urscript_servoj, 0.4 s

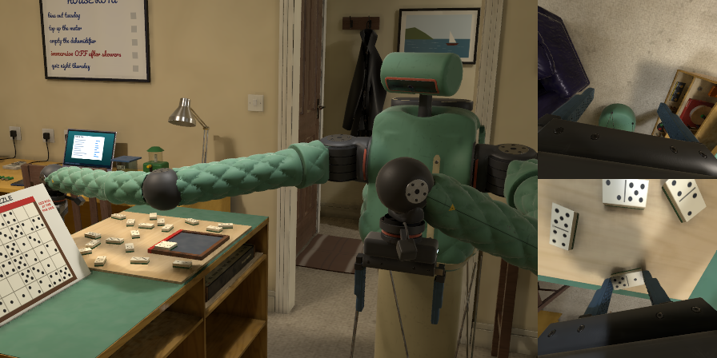R joints 82 44 96 63 95 86 135, 323 -1136 34, 0 0 -100, 89 46 0, 53. L joints 78 22 -57 84 74 -116 56, 873 54 242, 0 0 -100, 0 -100 0, 110. Torso joints 561. Base. Camera 1747 164 652, -91 -35 -22, -36 93 1
servoj([1.4368, 0.7691, 1.6830, 1.1016, 1.6602, 1.5065, 2.3603]) # right
rq_move(132) # right
servoj([1.3609, 0.3774, -1.0033, 1.4689, 1.2946, -2.0193, 0.9703]) # left
rq_move(0) # left
set_torso([0.561])
set_base([0.000, 0.000, 0.0000])

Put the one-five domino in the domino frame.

servoj([1.4818, 0.6995, 1.6232, 1.2541, 1.6474, 1.5549, 2.0421]) # right
rq_move(151) # right
set_base([0.000, 0.000, 0.0003])
